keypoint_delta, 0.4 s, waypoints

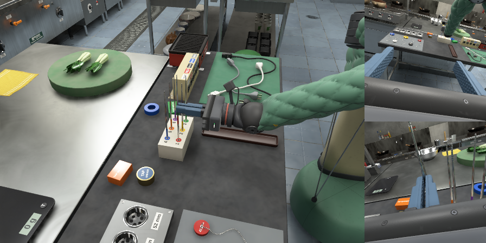R -11 488 660, -97 0 24, 24 0 97, 4. L 813 355 224, -97 11 23, 23 1 97, 110. Camera 677, -1 63 77, 100 1 0

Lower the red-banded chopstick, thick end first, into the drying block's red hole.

R500508500500499505498499496 L500500500500500501500499501
